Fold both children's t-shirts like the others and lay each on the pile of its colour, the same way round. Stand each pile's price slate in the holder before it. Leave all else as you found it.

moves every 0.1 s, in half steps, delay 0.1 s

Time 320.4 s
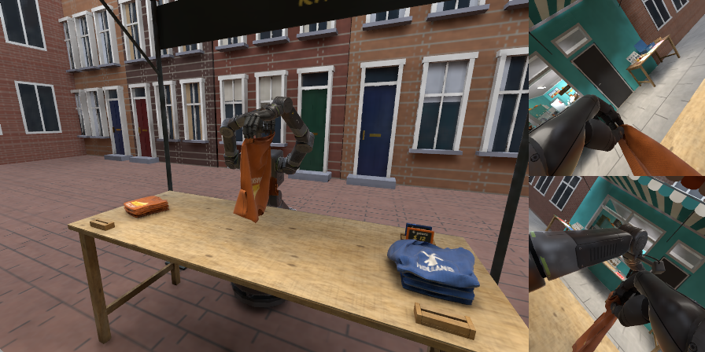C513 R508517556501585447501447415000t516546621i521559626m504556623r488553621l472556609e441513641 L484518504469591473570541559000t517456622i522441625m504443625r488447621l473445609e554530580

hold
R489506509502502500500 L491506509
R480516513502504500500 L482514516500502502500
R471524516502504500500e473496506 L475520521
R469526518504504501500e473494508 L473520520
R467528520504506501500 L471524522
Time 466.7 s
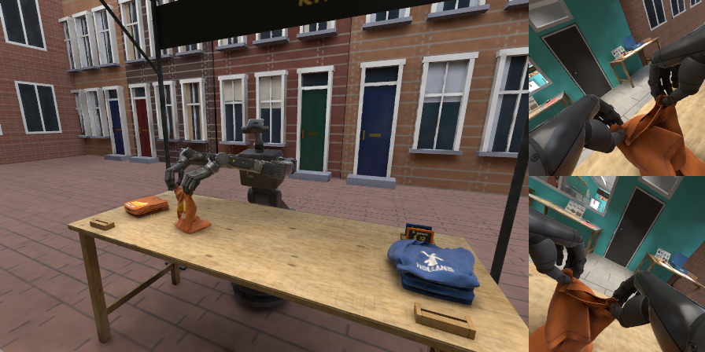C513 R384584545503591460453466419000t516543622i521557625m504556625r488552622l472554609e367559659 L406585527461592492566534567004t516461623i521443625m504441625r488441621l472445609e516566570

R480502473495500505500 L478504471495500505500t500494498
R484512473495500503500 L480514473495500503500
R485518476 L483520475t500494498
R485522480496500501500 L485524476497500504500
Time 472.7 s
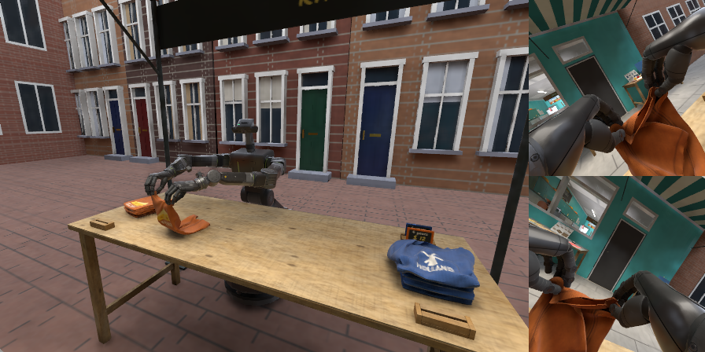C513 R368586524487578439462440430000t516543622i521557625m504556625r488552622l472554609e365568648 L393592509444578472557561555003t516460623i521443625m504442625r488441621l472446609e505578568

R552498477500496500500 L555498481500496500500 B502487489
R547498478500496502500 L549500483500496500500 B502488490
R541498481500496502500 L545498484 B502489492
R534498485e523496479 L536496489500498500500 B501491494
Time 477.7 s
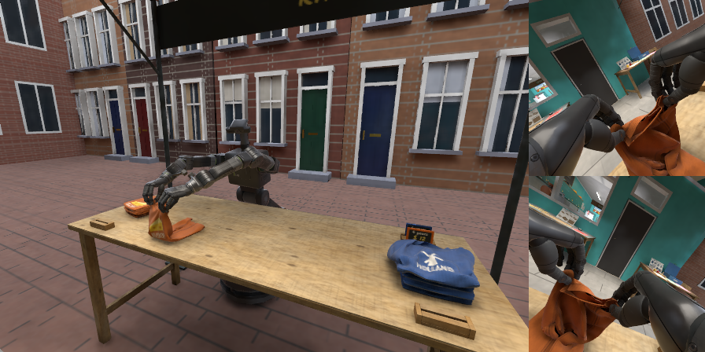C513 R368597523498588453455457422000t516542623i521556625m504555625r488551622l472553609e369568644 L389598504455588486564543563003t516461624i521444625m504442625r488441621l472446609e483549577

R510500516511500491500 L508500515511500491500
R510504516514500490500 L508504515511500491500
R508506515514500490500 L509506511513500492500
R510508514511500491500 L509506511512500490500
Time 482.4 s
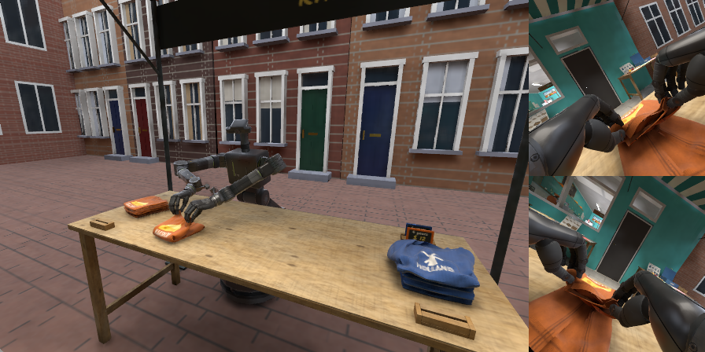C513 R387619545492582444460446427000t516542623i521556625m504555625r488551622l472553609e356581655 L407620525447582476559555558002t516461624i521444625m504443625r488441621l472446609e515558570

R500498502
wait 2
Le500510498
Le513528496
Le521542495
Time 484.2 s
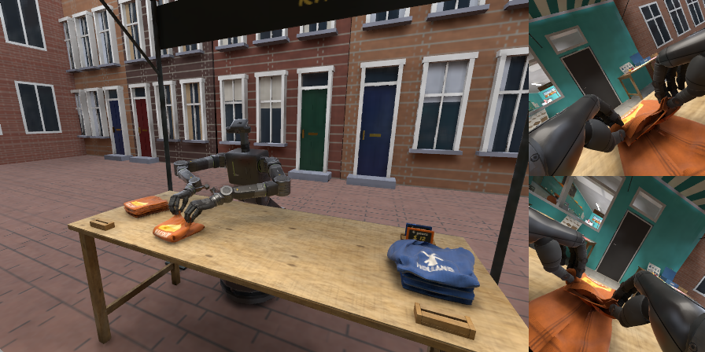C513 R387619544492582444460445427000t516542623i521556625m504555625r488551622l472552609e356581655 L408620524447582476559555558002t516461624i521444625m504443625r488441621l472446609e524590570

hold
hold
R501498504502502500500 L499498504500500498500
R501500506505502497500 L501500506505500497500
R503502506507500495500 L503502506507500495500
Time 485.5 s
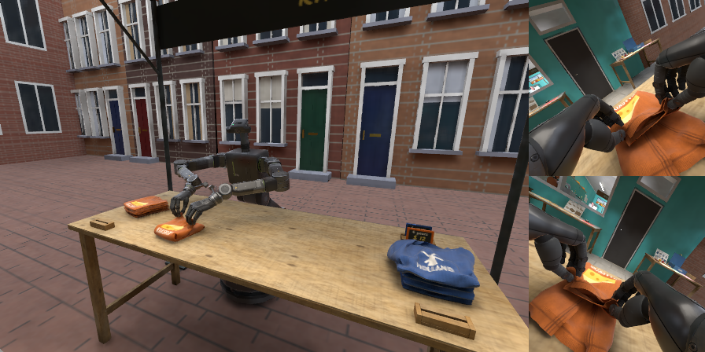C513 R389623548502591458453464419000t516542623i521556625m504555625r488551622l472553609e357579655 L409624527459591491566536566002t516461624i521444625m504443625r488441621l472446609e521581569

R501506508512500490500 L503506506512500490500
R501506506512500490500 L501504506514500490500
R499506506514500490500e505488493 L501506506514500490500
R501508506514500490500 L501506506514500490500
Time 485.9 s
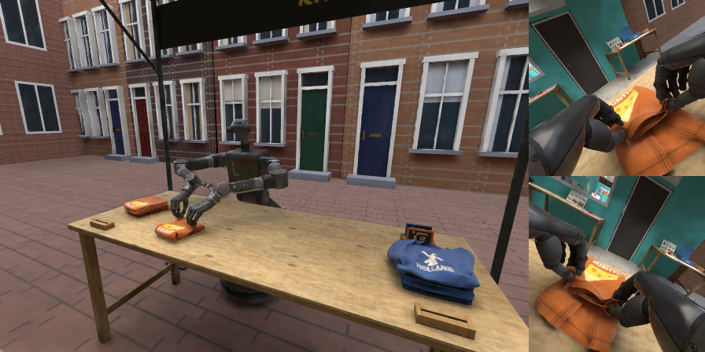C513 R389625548507594466451473417000t516542623i521556625m504555625r488551622l472553609e357578654 L410625528465594499568526568003t516461624i521444625m504443625r488441621l472446609e519578568

R501508506514500490500 L503508505512500490500
R501506504511500491500 L501506504511500491500
R499504504509500493500 L501504504509500491500
R501502504
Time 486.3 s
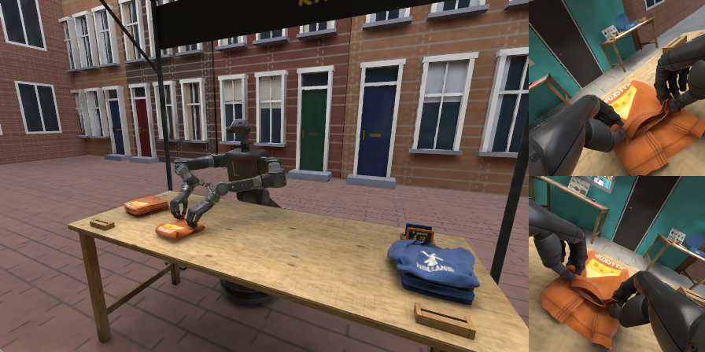C513 R389627549513596474449484415000t516542623i521556625m504555625r488551622l472553609e358577653 L411627529471595507569516570002t516461624i521444625m504443625r488441621l472446609e516577568

R499500504502500498500
L500498502500500500500
hold
hold
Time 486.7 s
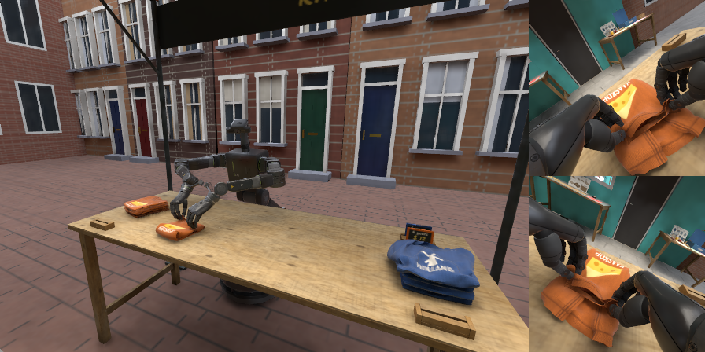C513 R389627550514596475449485415000t516542623i521556625m504555625r488551622l472553609e358577653 L411627529472596507570515570002t516461624i521444625m504443625r488441621l472446609e516577568

hold
hold
R502496502
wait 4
R501498506505500495500 L505498507505500497500
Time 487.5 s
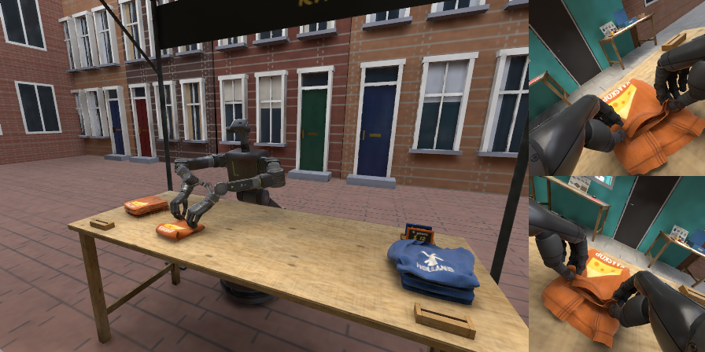C513 R390627549514596475449485415000t516542623i521556625m504555625r488551622l472552609e358577653 L411627529472596507570515570002t516461624i521444625m504443625r488441621l472446609e516577568

R503500510509498491500 L509498511511500493500
R504500513511498491500 L510498514513498492500
R506500513509500491500 L508498515511500491500
R507498511507500495500t500503499i500496499m499500500r500502500l500502500 L506498513t500495498i499502499m500502499l500498500
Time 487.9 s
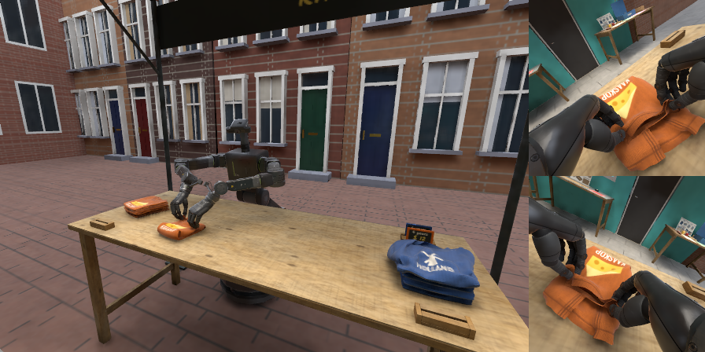C513 R391628551520596481449494414000t516542623i521556625m504555625r488551622l472553609e358577653 L413628531477596515570506571002t516461624i521444625m504443625r488441621l472446609e515576568

R505498509t500497500i500500499m500502500r500506500l500506500 L507498509t499501500i500499500m500499500r500499501l500495500
R505496507t499489501i500507500m500508501r500511500l500512500 L507498509t499508500i500493500m500494500r500495501l502493500
R505496509t499493501i500503500m500503500r500507500l500506500 L505498509t499506501i500496501m500497500r500498501l500493500
R503498508t499490501i500508500m500507500r500509500l500508500 L503498508t499510501i500491501m500493500r500494500l500492500
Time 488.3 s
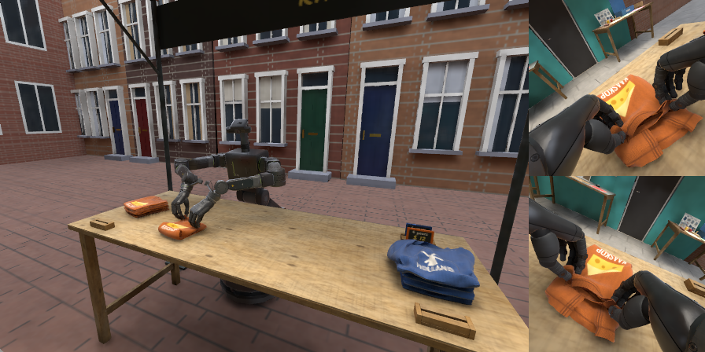C513 R392628553521596483449495414011t515534624i521560625m504560625r488560622l472562609e358576653 L414628533477596516570505571014t515468624i521438626m504438625r488438622l473438609e517576568

R503498506t500496501i500503500m500503500r500504500l500504500 L503498508t500505500i500495500m500498500r500498500
Rt500492500i500508500m500508500r500508500l500509500 L505496509t500508500i500492499m500493500r500493500l500491500
R501496504t500498500i500502500m500502500r500503500l500503500 Lt500501500i500500499m500499500r500499500l500498500
R501494504t500493500i500506500m500507500r500507500l501507500 L501494504t500505500i500496500m500494500r500494500l500494500
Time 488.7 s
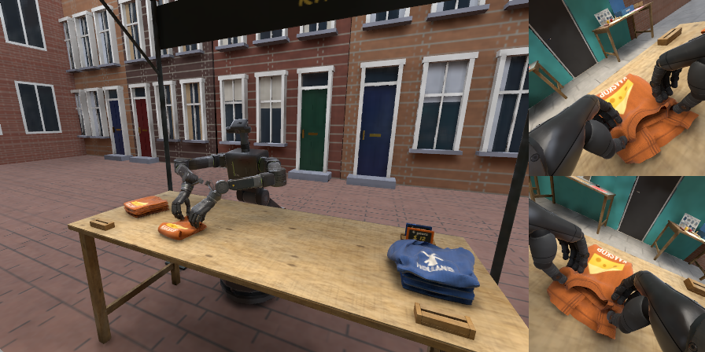C513 R392628553521596483450495414024t515528624i521567625m504566625r488567622l472569609e357576654 L415628534477596515570505571027t515474624i521432625m504433625r488433622l472431609e518576568

R499492504t500498500i500502500m500502500r500502500l501502500 L501492504t500502500i500498500m500497500r500497500l500497500
R498490502t500493500i500507500m500507500r500507500l500507500e503490496 L501490504t500507500i500492500m500492500r500492500l500492500
R498488502t500498500i500502500m500502500r500502500l500502500 L499488504t500502500i500498500m500498500r500498500l500498500
R498484500t500493500i500507500m500507500r500507500l500507500 L498484502t500506500i500494500m500494500r500494500l500494500
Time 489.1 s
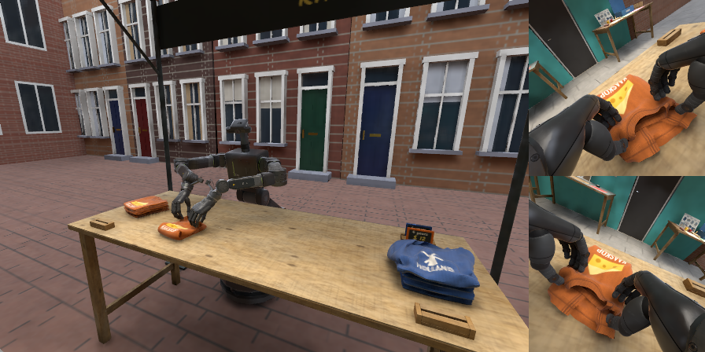C513 R392626553521596483449495414034t515522624i521572625m504572625r487572622l472575609e357575654 L415626534477596516570505571037t515479624i521427625m504427625r488427622l472425609e518575568

R496482497t500497500i500502500m500502500r500502500l500502500 L498480500t500502500i500498500m500498500r500498500l500498500
R495480495t500492500i500507500m500507500r500507500l500507500 L496480497t500507500i500493500m500493500r500493500l500493500e488486498
R493478493t501498500i500502500m500502500r500502500l500501500 L494478497t500502500i500499500m500499500r500499500l500498500
R493480493t501493500i500507500m500506500r500506500l500506500 L494480497t501507500i500494500m500494500r500494500l500494500
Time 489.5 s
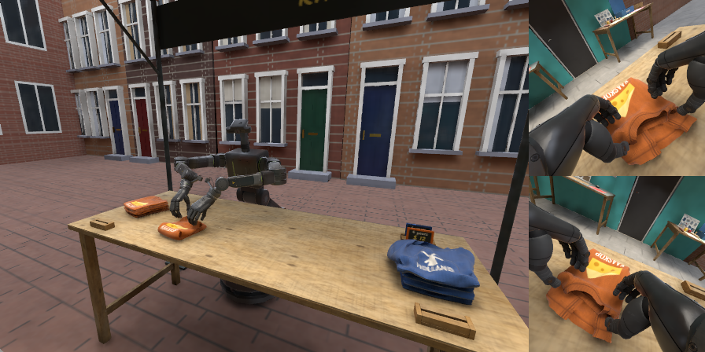C513 R391622552521596483449495414046t515516624i521577625m504578625r487578622l472580610e358573653 L414622533478596516570505571047t514484624i521422625m504422625r488422622l472420610e517573568

R491484491t500490500i500510500m500510500r500510500l500510499 L495484495t501510500i500490500m500490500r500490500l500490499
R491490493t500484500i500515500m500515500r500515500l501511499 L495488495t500516500i500485500m500485500r500485500l501489498
R493492495t500487500i500512500m500513500r500513500l501508498 L494492497t500513500i500488500m500488500r500487499l501492498
R496494497l500505498 L498494500i500493500
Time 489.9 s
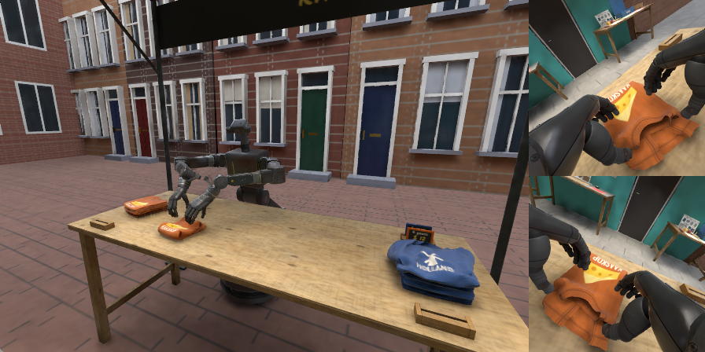C513 R390621550521596483449496414074t515502625i521592625m504591625r487592622l473592608e358573652 L413621532477596516570505571074t515498625i521408625m503408625r487408622l473409608e516572568

Rl499504498
Ri500501500l499505498 Ll500499500
Ll500499500
L500498502l500498499
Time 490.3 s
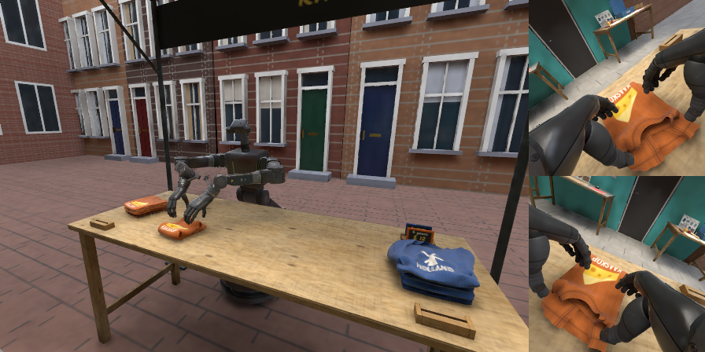C513 R390620550521596483450495414080t515499624i521594625m504594625r487595622l473592608e359572652 L413620532477596516570505571080t515501625i521406625m503406625r487405621l473406607e516572568

R497502504t500501500i500499500m500499500r500499500 L500502502t500499500i500501500r500501500
R497510504 L498510502
R496518501t500503500r500498500l499502500 L496516501500500498500t500498500m501501500r500502500l499499500
R496522501t500508500i500496500m500498500 L494522501t500492501i500505501m501503500
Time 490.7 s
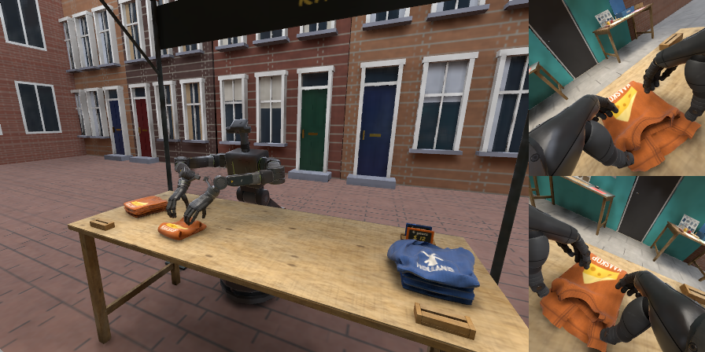C513 R389623550521596483449495414077t515501624i521593625m504593625r487593622l472594608e359574652 L412623532478596516570504571078t515499625i521407625m504407625r487406621l473408608e515573568

R496524501t500501500i500499500m500499500 L494524501t500498500i500502500m500501500l499498499
R496526501 L496526501t500501500i499500500
R496524499 L498522500i500498500
R496520499500502498500t500498500l501499500e505508497 L498520500500498500500
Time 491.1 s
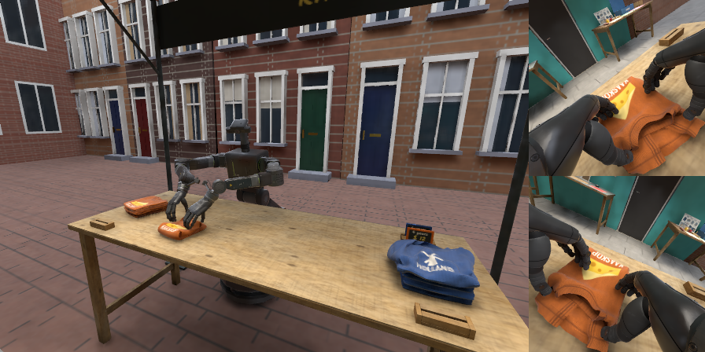C513 R388629549521596483449496414075t515502624i521592625m504592625r487593622l472594607e359577652 L412629531478596516570504571076t515499625i521408626m504408625r488407621l473409609e514576568

R498512500 L498514500
Rl500501500
Rl500501500 Li500499500r500502500l499498499
L499496504t500494500i500502500m500502500r500505500l499501500
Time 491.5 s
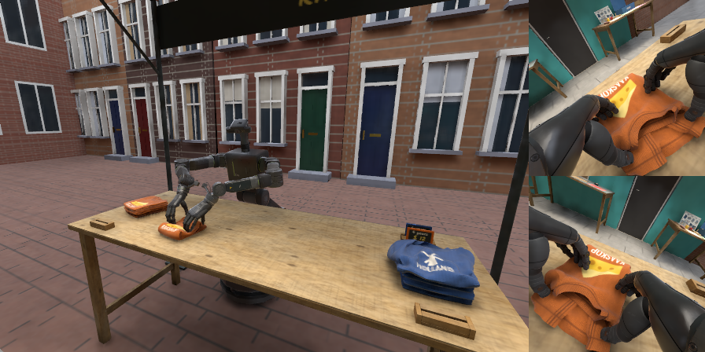C513 R388630549521596483449496414076t515501624i521592625m504592625r487593622l472595607e359577652 L411630531478596516570504572076t515499625i521407626m504408625r488408621l473410609e513577568

Lt500487500i500506500m500504499
Lt501483500i500508500m500505500r500504500
Lt500489500i500507500m500505500r500505500l500500499
Lt500495499i500506499m500506500r500507500l500503499
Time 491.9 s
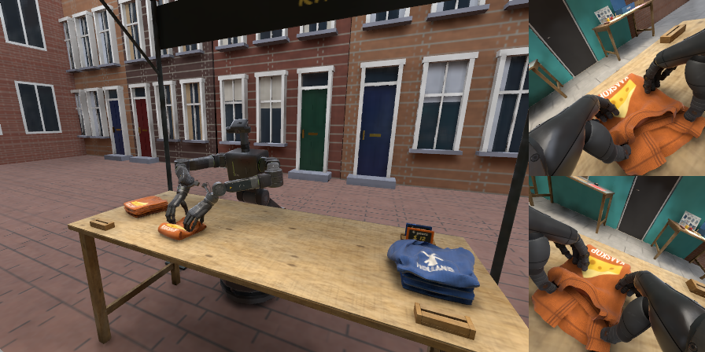C513 R388630549521596483449496414076t515501624i521592625m504592625r487593622l473594607e359577652 L411630531478596516570504572055t516484625i521415626m504412625r488413621l473414610e513577568

Lt500497499i500506500m500507500r500509500l499505499
Lt500499500m500507500r500508500l499507499
Li500503500m500505500r500507500l499505499
Li500502500m500504500r500506500l500505500
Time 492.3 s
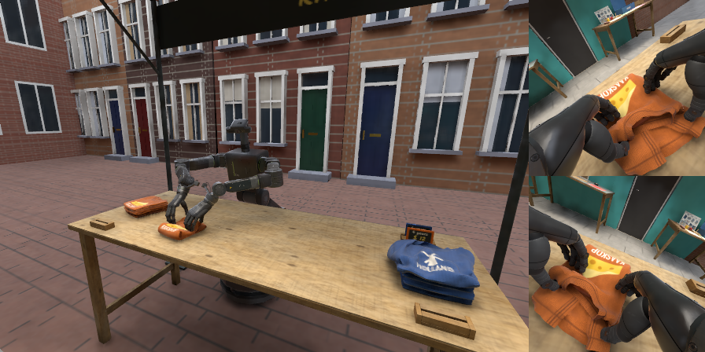C513 R388630549521596483449496414076t515501624i521592625m504592625r487593622l473594607e359577652 L411630531478596516570504572046t516482625i521421626m504421625r488424621l472422609e513577568

Li500502500m500503500r500505500l500504500
Li500502500m500503500l500503500
Lr500503500l500503500
R500500502 L500498502t500499500i500502500m500502500
R500506502 L500504502l500502500
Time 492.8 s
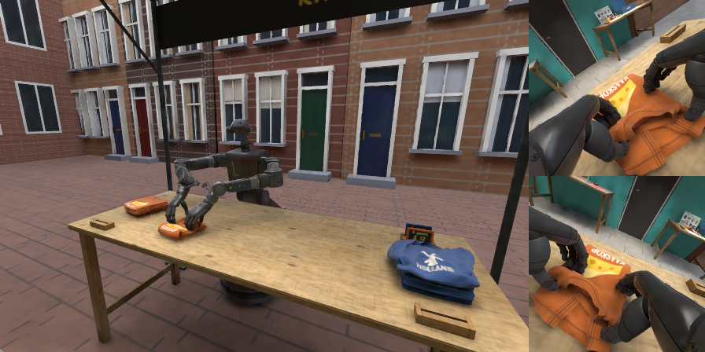C513 R388630549521596483449496414076t515501624i521592625m504592625r487593622l473594607e359577652 L411630531478596516570504572043t516482625i521423625m504424625r488428621l472427609e513577568

R502510502 L499510504m500502500r500502500
R502514502 L497514504t500499500i500501500l500502500
R502514502 L497514504i500501500
R502514502 L497514504t500498499m500501500r500501500
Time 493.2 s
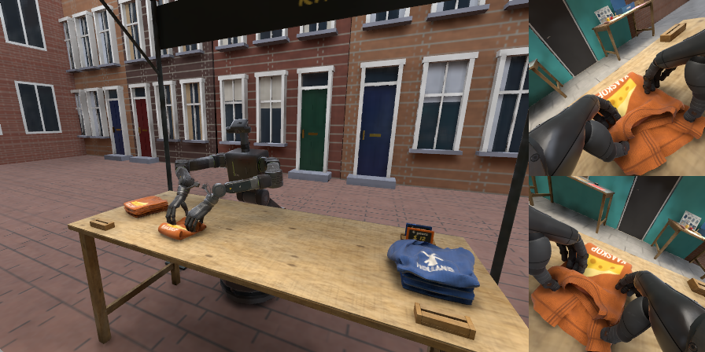C513 R388632549521596483449496414076t515501624i521592625m504593625r487593622l473594607e359579652 L411632531478596516570504572041t516481625i521425626m504426625r488431621l472429609e513578568

R502512500 L499512506i500501500l500501500
R502510500500500500500 Lr500501501
R500508502
L499508504
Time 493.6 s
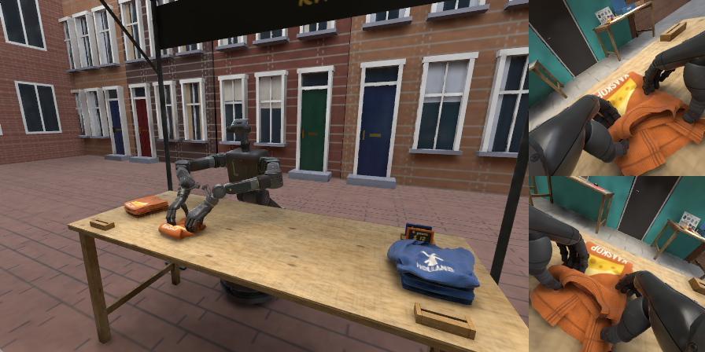C513 R388633549521596482449495414076t515501624i521592625m504593625r487593622l473594607e360580651 L411633531477596515569505572038t516480624i521426626m504427625r488432621l472430609e512578568

Rm500500501
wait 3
Rt500504500i500496500m500496501r500498500l500498501
R502506502t500506500i500497500m500498500r500494500l500494502 Lt499504501i500496500m500496501r500494501l500495501
Rt500515500i500492500m500496500 L501506504t499511501i500490500m500489501r500486501l500486501
Rt501524499i499488500m500492500r500494500l500494501 Lt499514501i500487500m500485501r500485501l501485500
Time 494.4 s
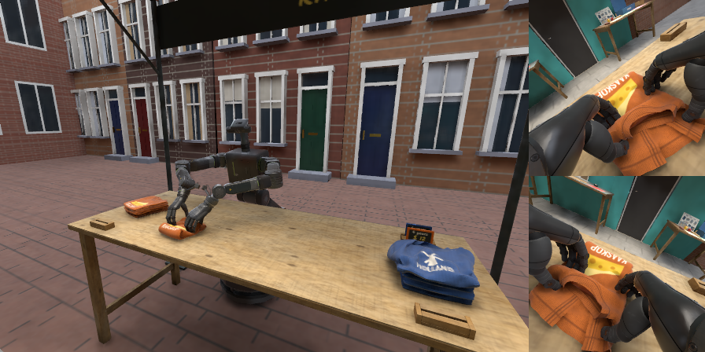C513 R388633549520596481449494414064t515510625i521587625m504591624r487587622l473589609e360580651 L411633531478596515569505572049t515485625i521420626m504423625r488426622l472420611e512578568

Rt501522498i499487500m500491500r500495500l500496500 Lt500513500i500490500m500486501r500484500l501486498
Rt500513498m500489500r500492500l500493500 Lt500512499m500488500r499483499
Rt500504499i500493499m500489500r500490500l500491500 Lt500511499m500491500r499484499l500496499
Rt499498500m499490500r500490500l500490500 Lt500510499m500493500r499488499
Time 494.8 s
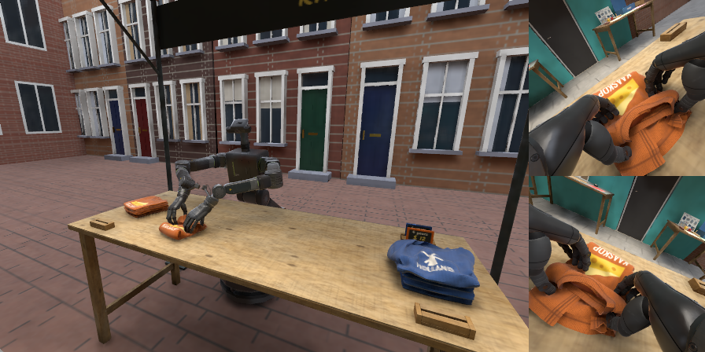C513 R388633548520596481449494414037t516526623i521575625m505582624r487577622l473579609e360580651 L411633531478596515569505572067t516493624i521412626m504410625r488409621l473410609e512578568

R501508504t500497501i500497500m499493501 Lt499501500i500502500m500502500r500501500l500504501
Rt499494501i500502501m499497501r500500499l500500501 Lt499496500i500504500m500504500r500506501
Rt499489501i500507501m500502501r500507500l500506500 L499506504m500505500
Rt499487501i500509500m500505501r500511500l500508500 Lt500498500i500500499m500501500r500508501l500503500
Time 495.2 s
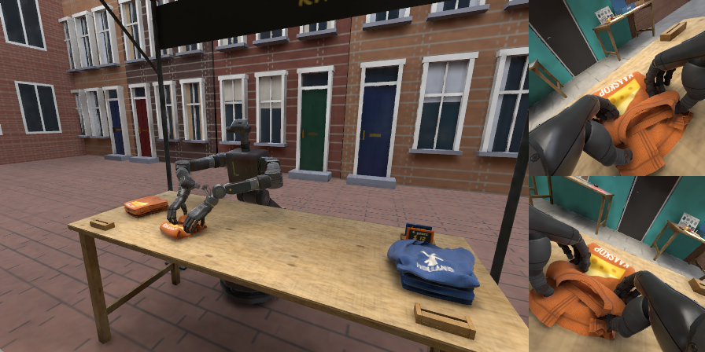C513 R388633548520596481449494414046t515518624i521578626m504580624r487578622l472579610e360580651 L411633531478596515570505572063t515493624i521416626m504413625r488411621l473414610e512578568

Ri500508500l500508499 Lt500489500i500505500m500503500r500508500l500504500
Rt500493500i501507500m499505501 L501508504t501480499i500509500m500506500r500508500
Rt500495500r500503500l500503500 Lt501475497i500513500m500507500l500502500
R500506502i501504500m499504502r500501500 Lt500484497i500510499m500508500r500508500l500505500
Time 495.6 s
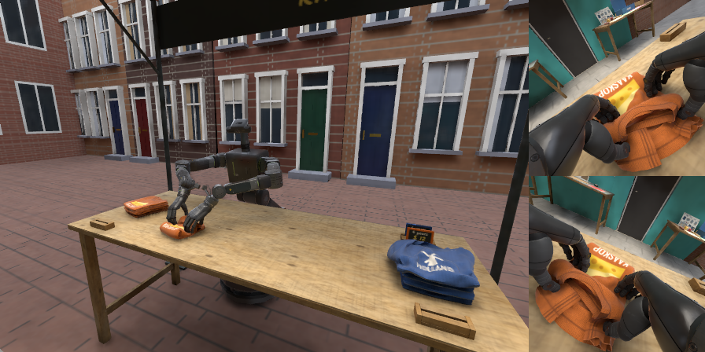C513 R388633549521596481449494414059t515509624i521584625m504582624r487584622l472586609e360580651 L411633531477596515570505572036t516472623i521426625m505418625r488418621l473418610e512579568

Rt500503500i500498500m500499501r500496500l500497500 Lt500494499m500507500r500509500l500506500
R499508504t500508500m500500501r500494500l500494500 L501508504t499504501i500500499m500504500r499506500l500503500
R499508504t501517499i499493500m500497500 Lt499512502i500495500m499500500r499501500l500498500
Rt501524496i499489499m500495500r500496500l500497500 Lt499515502i500492501m499498501r499498500l500495500
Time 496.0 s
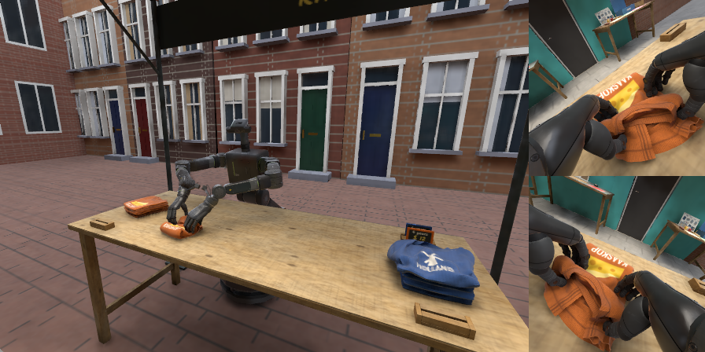C513 R388633549520596481449494414046t516520624i521580625m505581624r487579622l472580609e360580651 L411633531477596515570505572038t516477624i521426624m504422625r488422621l473421610e512579568

Rt501522496i500487499m499492500r500496500l500497500 Lt499513501r500497500
Rt500512498m499491500r500494500l500494500 Lt499510501
Rt500501500m499492500r500493500l500493500 Lt499507500
Rt499496501m500493500r500493500l500493500
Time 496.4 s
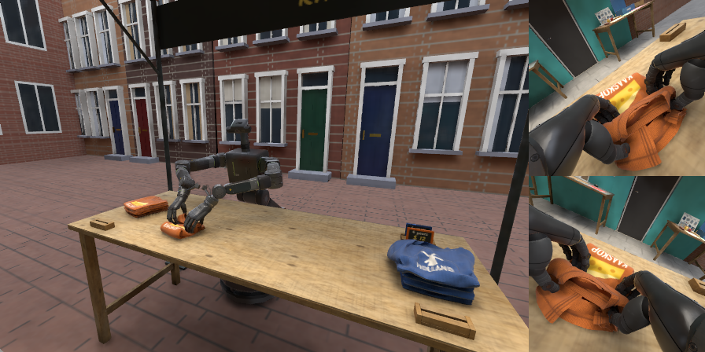C513 R388633548520596481449494414024t516534622i521570625m504576624r487573622l472575609e360580651 L411633531477596515570505572051t515487625i521421625m504421625r488420621l473418610e512579568

Rt499495501i500499500r500495500l500495500 Lt500497500i500503500m500503500r500502501l500502500
Rt499494501i500501500m500497500r500499500l500499500 Lt500493500m500501500r500506501l500506500
Rt500491502i500504501m500500501r500504500l500505500 Lt501484498i500507499m500503499
Rt500489502i500506501m499502501r500507500l500507500 Lt501476495i500511498m500506499r500506500l500505500
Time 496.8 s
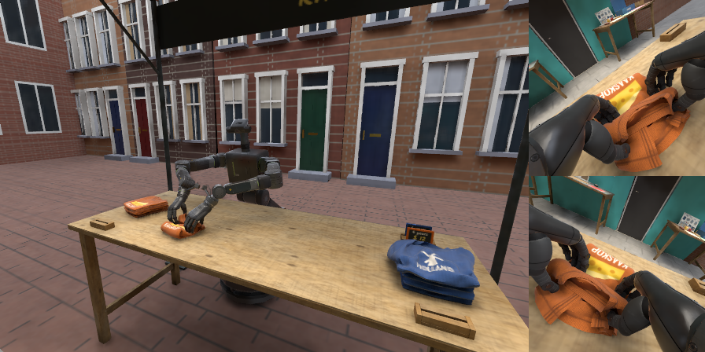C513 R388633548521596481449494414033t515525624i521571625m505574624r487571622l472574609e360580651 L411633531477596515570505572038t516478624i521426625m504423624r488423622l473423610e512579568

Rt500491501 Lt501478495i500512498m500507499r499506500l500504500
Rt499493500i500504500 Lt501488498i500507499m500507500r499507500l500505500
Rt499495500i500504500r500502500 Lt500499501i500503500m500505500r500508500l500506500
Rt500498500m500501502 Lt499504502r500508500l500506500
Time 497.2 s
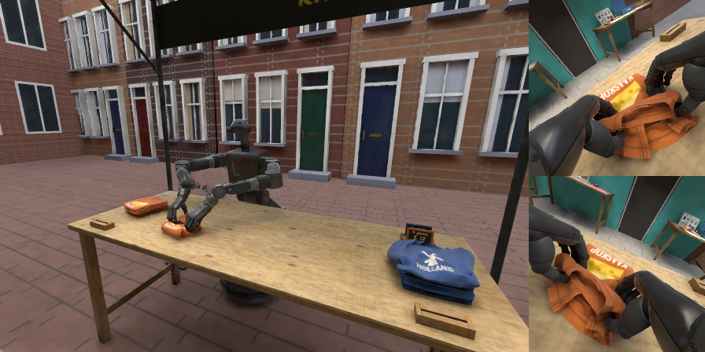C513 R388633549521596482449495414044t515516624i521576625m504575624r487575622l472577609e360580651 L411633531477596515570506572018t516465622i521434624m504430624r488429622l472430610e512579568

Rt500505500i500497500m500499501r500497500l500497500 Lt499505502i500501501
Rm500496501l500496500 Lt499505502i500499501m500501501r500503500l500501500
Rt500506500i500498500m500500501r500495500l500496500 Lt499508501i500496501m500499501r500499500l500496500
Rt501514498i500494499m500496500r500496500l500496500 Lt499509501i500495501m500498501r500497500l500494500
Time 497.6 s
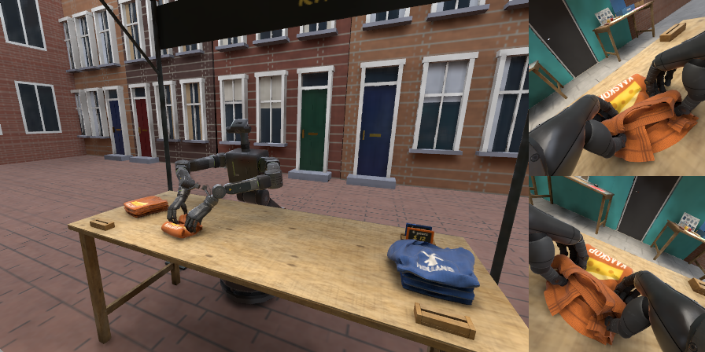C513 R388633548521596481449494414037t515521624i521573625m505574625r487572622l472574609e360580651 L411633531477596515570505572024t516471624i521433625m504431625r488431622l472431610e512578568

Rt502522495i500489498m500494499r500496500l501496500
Rt502521494i499488498m500493499r500497500 Lt500506501i500498500
Rt501514495i499491498m500492499r500496500l500496500 Lt500498501i500503500m500502501r499503500l500503500
Rt500509497i500492498m499492499r500496500l500496500 Lt500494499i500504499m499500500r499506500l500507500
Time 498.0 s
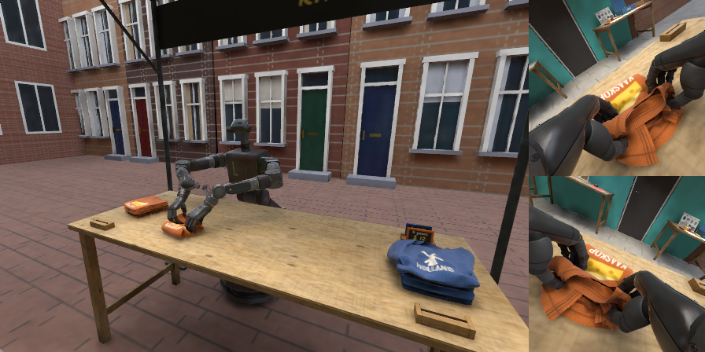C513 R388633548521596481449494414014t517539621i521565624m505570624r487567622l473570609e360580651 L411633531477596515570505572033t515477625i521430625m504430625r488430621l472427610e512578568

Ri500492498r500496500l500496500 Lt501485496i500508498m500503499
R501510504t500508497m500493499r500497500l500497500 Lt502477493i499512497m500506498r500506500l500505499
Rt500509497l500498500 Lr501503499
R501508504t500510497i500493499m500494500r500498500l500498500 Lr500503499
